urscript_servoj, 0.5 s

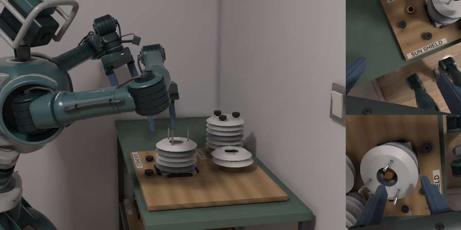R joints 103 32 -84 111 -83 97 -9, 414 -90 164, 14 -1 -99, -99 3 -14, 52. L joints 107 43 -68 128 103 -100 48, 345 116 240, 32 -12 -94, -63 -77 -12, 110. Torso joints 324. Base. Camera 77 -1545 582, 24 94 -25, 97 -24 0
servoj([1.7917, 0.5600, -1.4578, 1.9314, -1.4498, 1.6992, -0.1535]) # right
rq_move(133) # right
servoj([1.8680, 0.7427, -1.1782, 2.2391, 1.7960, -1.7535, 0.8409]) # left
rq_move(0) # left
set_torso([0.324])
set_base([0.000, 0.000, 0.0000])

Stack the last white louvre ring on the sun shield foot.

servoj([1.7757, 0.5244, -1.4515, 1.6307, -1.4914, 1.7064, -0.6169]) # right
